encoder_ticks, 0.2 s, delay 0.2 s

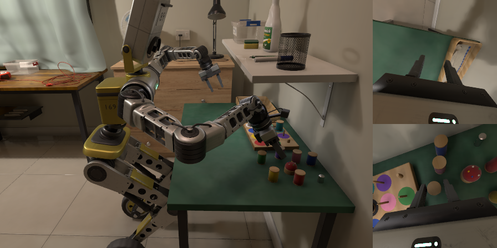R joints 78 51 -76 100 54 -76 57, 576 -260 748, 57 -8 -82, -14 -99 0, 42. L joints 134 75 -118 127 -91 79 -43, 408 294 830, 42 -3 -91, 90 -6 42, 49. Torso joints 172. Base. Camera 246 -1012 1212, -1 91 -42, 100 0 -3
2938,2629,1189,3184,2668,1178,2699,42,3578,2907,706,3494,1017,2944,1559,49,172,0,0,2048

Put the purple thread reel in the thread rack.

2929,2627,1186,3179,2660,1188,2700,42,3578,2907,706,3494,1017,2944,1559,49,172,0,0,2048
